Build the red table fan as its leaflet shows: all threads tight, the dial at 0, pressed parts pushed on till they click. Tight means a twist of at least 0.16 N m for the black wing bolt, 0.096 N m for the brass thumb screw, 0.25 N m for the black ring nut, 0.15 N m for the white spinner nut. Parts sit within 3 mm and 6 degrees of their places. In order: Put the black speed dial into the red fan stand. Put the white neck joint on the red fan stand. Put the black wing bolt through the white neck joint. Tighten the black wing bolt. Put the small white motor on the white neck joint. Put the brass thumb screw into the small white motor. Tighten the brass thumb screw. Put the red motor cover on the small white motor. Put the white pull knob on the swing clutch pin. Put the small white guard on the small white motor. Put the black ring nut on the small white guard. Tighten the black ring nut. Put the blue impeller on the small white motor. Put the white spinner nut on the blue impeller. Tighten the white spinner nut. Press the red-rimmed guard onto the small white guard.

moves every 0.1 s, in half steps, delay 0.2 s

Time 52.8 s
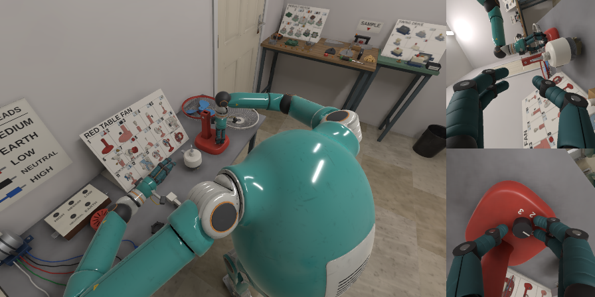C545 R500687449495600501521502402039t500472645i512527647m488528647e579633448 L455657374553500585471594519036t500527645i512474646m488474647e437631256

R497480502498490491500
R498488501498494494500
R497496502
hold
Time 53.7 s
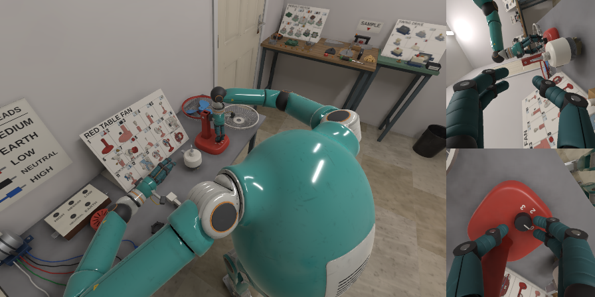C545 R499684449500600500526500404033t500475645i512524647m488525647e574630448 L455657374553500585471594519036t500527645i512474646m488474647e437631256

Rt500505500i500495500m500494500
Rt500505500i500495500m500494500
Rt500505500i500495500m500494500
Rt500505500i500495500m500494500
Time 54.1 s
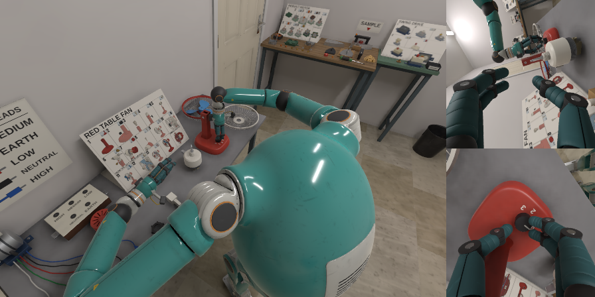C545 R499684450500600500526500403021t500481645i512519647m488518647e574630448 L455657374553500585471594519036t500527645i512474646m488474647e437631256

Rt500505500i500495500m500494500
Rt500505500i500495500m500495500
Rt500501500i500499500m500498500
Rt500506498i500495498m500494498
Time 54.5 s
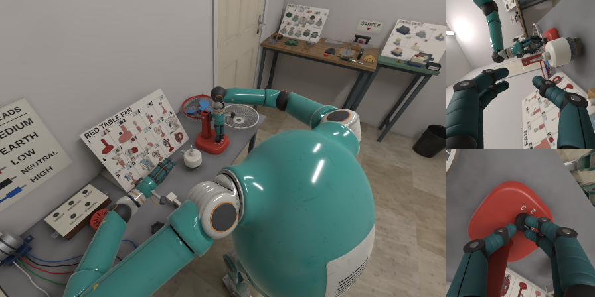C545 R499684450500600500526500403007t500487645i512513647m488511647e574630448 L455657374553500585471594519036t500527645i512474646m488474647e437631256

Rt500502500i500497500m500499500
Rt500505498i500496498m500495498
Rt500508496i500493497m500493497
Rt500499501i500500501m500501501
Rm500504501
R498500501i500503502
hold
